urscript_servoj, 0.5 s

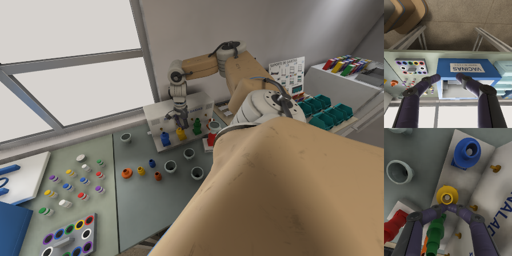R joints 102 67 -117 95 -73 3 135, 346 -484 103, 0 0 -100, 95 -31 0, 0, tips 0 -7 141, 0 3 141. L joints 103 74 -93 114 -72 2 11, 411 380 222, 36 -22 -91, 52 85 0, 30, tips 0 24 146, 0 -23 146. Torso joints 560. Base. Head -61 45. Camera 56 -71 611, 34 -61 -71, -88 -48 0
servoj([1.7740, 1.1729, -2.0401, 1.6539, -1.2723, 0.0509, 2.3596]) # right
rq_move(255) # right
set_thumb([0.000, -0.007, 0.141]) # right
set_index([0.000, 0.003, 0.141]) # right
servoj([1.7996, 1.2857, -1.6304, 1.9959, -1.2530, 0.0390, 0.1856]) # left
rq_move(194) # left
set_thumb([0.000, 0.024, 0.146]) # left
set_index([0.000, -0.023, 0.146]) # left
set_torso([0.560])
set_base([0.000, 0.000, 0.0000])
set_head([-1.0687, 0.7936])

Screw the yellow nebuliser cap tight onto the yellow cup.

servoj([1.7822, 1.1660, -2.0432, 1.6512, -1.2775, 0.0560, 2.2115]) # right
set_thumb([0.000, -0.007, 0.146]) # right
set_index([0.000, 0.005, 0.146]) # right
servoj([1.7997, 1.2841, -1.6304, 1.9942, -1.2532, 0.0395, 0.1853]) # left
set_index([0.000, -0.022, 0.146]) # left
set_base([0.000, 0.000, 0.0001])
set_head([-1.0673, 0.7936])
